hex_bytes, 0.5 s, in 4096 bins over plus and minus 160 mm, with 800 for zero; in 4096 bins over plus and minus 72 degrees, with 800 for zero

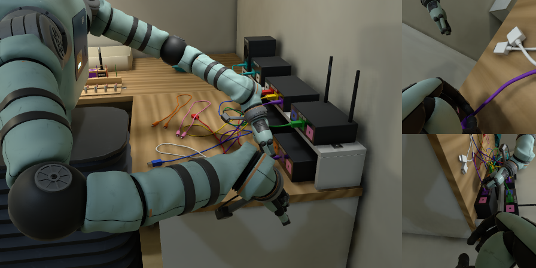R 159 458 591, 53 85 -6, 12 0 99, 8, tips 14 25 91, 15 54 92, 5 37 63. L 173 507 897, 25 97 -5, -22 11 97, 0, tips 14 -30 90, 16 -44 92, 6 -38 53. Base. Camera 531, -1 43 90, 100 2 0

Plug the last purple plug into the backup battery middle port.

800800800800800800E628008008008008008008008008007877E580F800800800FFF80C7BE7DB8048327DC800800800800800800
